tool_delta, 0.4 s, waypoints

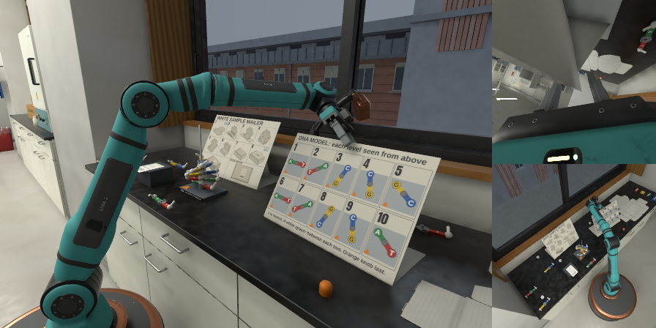R 297 175 769, 22 55 -80, 68 50 53, 50. Base. Camera 1231, 0 28 96, 100 1 0

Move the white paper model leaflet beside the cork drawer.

R499500503499500500450 B500500500
